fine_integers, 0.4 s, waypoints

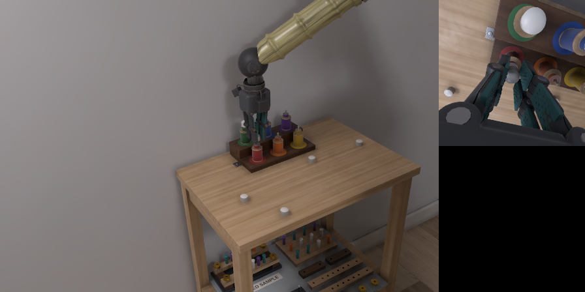R 828 61 112, 0 0 -100, -23 -97 0, 18. Base. Camera -37 897 776, 68 -54 -50, -66 -75 -8
82791,6128,11193,-31196,3674,6,1773,0,0,0

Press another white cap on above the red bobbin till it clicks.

82806,6172,9227,-31186,3673,5,786,9,0,1
